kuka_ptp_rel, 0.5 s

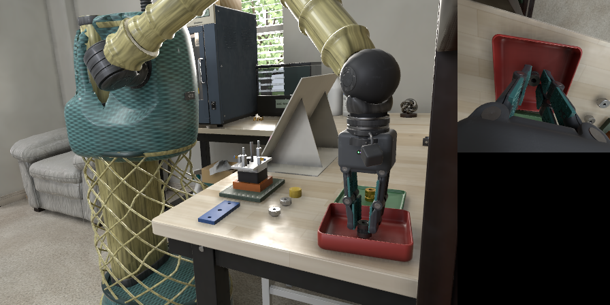R joints 120 -4 -31 83 -141 49 -126, 838 -436 800, 0 0 -100, -100 9 0, 21. Torso joints 545. Camera 901 -1020 1054, -47 85 -23, 88 47 -6

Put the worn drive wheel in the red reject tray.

PTP_REL {A1 -0.05, A2 0.01, A3 0.02, A4 0.00, A5 0.02, A6 -0.03, A7 0.00}
GRIP(33.8)
